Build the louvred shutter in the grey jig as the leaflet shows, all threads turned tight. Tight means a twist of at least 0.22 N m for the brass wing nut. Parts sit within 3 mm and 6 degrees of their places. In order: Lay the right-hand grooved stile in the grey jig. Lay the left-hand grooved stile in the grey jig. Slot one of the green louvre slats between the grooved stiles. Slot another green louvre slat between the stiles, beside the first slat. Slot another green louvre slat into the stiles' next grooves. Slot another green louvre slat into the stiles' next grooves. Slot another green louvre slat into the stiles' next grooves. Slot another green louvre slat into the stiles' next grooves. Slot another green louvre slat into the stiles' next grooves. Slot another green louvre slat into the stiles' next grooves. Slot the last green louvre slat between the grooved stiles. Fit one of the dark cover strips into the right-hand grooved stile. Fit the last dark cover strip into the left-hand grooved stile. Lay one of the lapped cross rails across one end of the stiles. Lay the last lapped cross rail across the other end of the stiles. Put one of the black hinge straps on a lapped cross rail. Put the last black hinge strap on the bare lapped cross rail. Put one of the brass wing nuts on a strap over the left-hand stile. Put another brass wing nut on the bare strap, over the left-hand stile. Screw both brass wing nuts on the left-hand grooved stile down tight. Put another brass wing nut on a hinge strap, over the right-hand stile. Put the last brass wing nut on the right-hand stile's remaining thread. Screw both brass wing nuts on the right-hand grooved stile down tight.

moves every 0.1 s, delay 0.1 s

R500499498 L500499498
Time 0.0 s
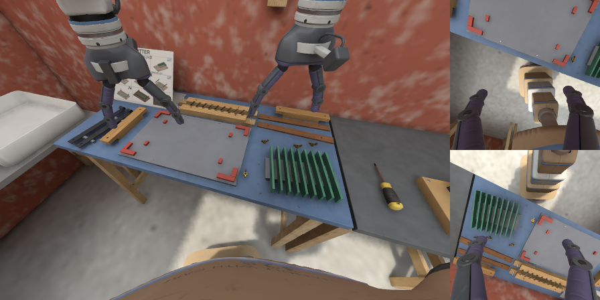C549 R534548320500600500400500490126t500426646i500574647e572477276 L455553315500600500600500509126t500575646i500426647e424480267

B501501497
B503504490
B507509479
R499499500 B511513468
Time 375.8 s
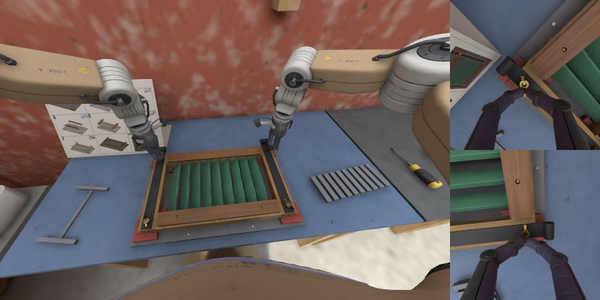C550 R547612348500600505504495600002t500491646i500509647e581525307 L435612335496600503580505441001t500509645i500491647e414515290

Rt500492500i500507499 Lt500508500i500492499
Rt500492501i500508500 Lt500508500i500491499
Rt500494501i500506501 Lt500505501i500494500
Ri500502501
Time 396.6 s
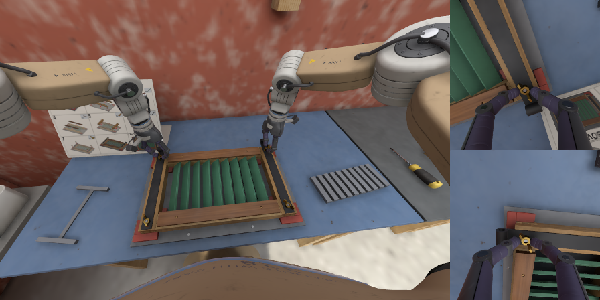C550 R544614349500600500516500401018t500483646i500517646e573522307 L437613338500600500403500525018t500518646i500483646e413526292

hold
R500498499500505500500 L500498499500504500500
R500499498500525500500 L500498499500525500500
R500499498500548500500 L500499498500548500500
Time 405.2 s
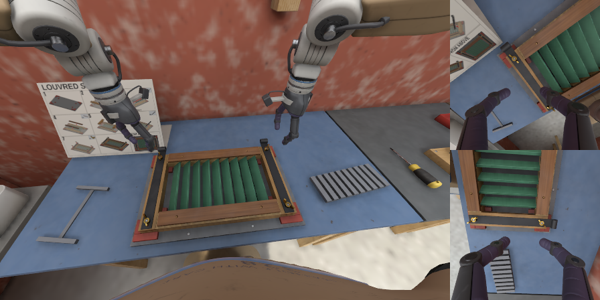C550 R545581334500600500489500599050t500466646i500533646e583499296 L438581324500600500589500454050t500534646i500467647e408496278

hold
hold
hold
hold
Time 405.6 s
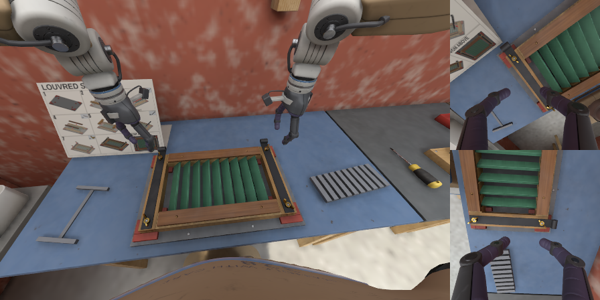C550 R545581334500600500489500599050t500466646i500533646e583499296 L438581323500600500589500454050t500534646i500467647e408496278

hold
hold
hold
hold
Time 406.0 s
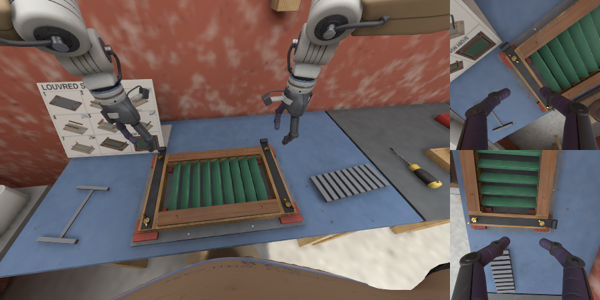C550 R545581334500600500489500599050t500466646i500533646e583499296 L438581323500600500589500454050t500534646i500467647e408496278

done
